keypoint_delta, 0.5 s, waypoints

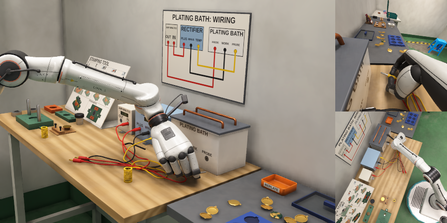R 93 514 1119, 39 91 11, 27 0 -96, 0, tips 24 53 153, 26 79 156, 9 64 89, -14 60 80, -31 59 72. Base. Camera 1323, 1 26 97, 100 -2 0

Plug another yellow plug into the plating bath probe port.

R500467501473502525489502522t504516492i503484491m500500499r500502499l500500499 B500500500
